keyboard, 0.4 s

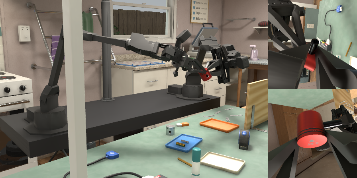R 261 136 1068, 91 39 12, -15 4 99, 37. L 285 152 1106, -77 25 -58, 29 96 2, 9. Camera 429, 0 19 98, 100 0 0

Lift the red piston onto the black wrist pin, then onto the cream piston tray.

R> x10 L> z15
